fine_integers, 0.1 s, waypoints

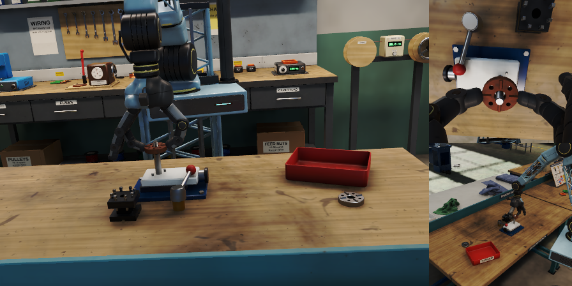R 580 -88 117, 0 1 -100, -16 -99 -1, 48, tips 0 -38 162, 30 99 175, 0 34 164, -30 102 173. Base. Camera 1552 -54 410, -95 11 -29, 13 99 -6
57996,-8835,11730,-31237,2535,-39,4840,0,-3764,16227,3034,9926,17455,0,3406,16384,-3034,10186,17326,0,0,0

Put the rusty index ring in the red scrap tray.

57982,-8830,15291,-31262,2554,37,3424,0,-1681,15423,3034,9518,17641,0,424,15024,-3034,9619,17551,9,0,0
